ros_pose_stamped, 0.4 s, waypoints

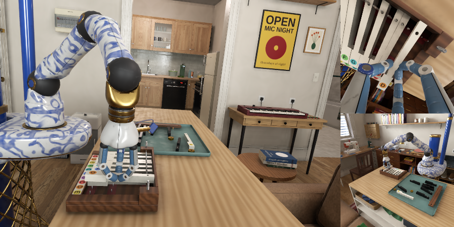R 389 -412 928, -3 9 -100, -2 -100 -9, 10, tips 0 -18 147, 9 7 145, -7 7 145. Base. Camera 431 -933 1209, 14 97 -22, 99 -13 8
pose: {position: {x: 0.3888, y: -0.4116, z: 0.9280}, orientation: {x: -0.999, y: 0.008, z: 0.015, w: 0.045}}
gripper: {position: 0.0103}
thumb: {thumb_x: 0.0000, thumb_y: -0.0177, thumb_z: 0.1470}
index: {index_x: 0.0093, index_y: 0.0073, index_z: 0.1446}
middle: {middle_x: -0.0068, middle_y: 0.0072, middle_z: 0.1453}
base: {forward: 0.0000, left: 0.0000, turn_left: 0.000}

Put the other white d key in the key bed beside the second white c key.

pose: {position: {x: 0.3882, y: -0.4101, z: 0.9135}, orientation: {x: -0.999, y: 0.012, z: 0.005, w: 0.046}}
gripper: {position: 0.0000}
thumb: {thumb_x: 0.0000, thumb_y: -0.0112, thumb_z: 0.1443}
index: {index_x: 0.0075, index_y: 0.0046, index_z: 0.1428}
middle: {middle_x: -0.0026, middle_y: 0.0017, middle_z: 0.1425}
base: {forward: -0.0001, left: -0.0002, turn_left: 0.000}
